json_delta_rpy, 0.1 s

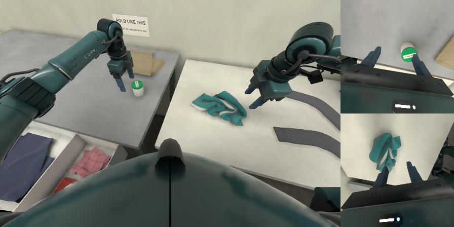R 426 -282 1002, 22 0 -98, -98 1 -22, 50. L 582 194 949, 0 -1 -100, 98 -21 0, 85. Base. Head 0 52. Camera 105 0 1331, 61 0 -79, 0 -100 0

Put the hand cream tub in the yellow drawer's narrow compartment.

{"left": {"position": {"x": 13.0, "y": -8.4, "z": -1.1}}}
